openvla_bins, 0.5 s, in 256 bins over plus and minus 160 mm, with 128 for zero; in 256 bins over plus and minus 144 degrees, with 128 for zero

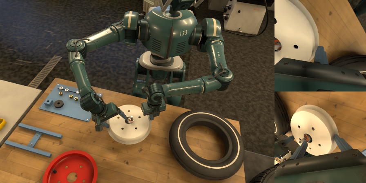R -104 144 915, 41 49 77, -87 45 18, 90. L 75 135 977, -3 63 77, 96 -21 20, 0. Base. Camera 894, 5 -65 -76

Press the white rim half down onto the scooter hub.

128 132 132 128 128 128 205 128 131 132 128 128 128 1 128 128 128
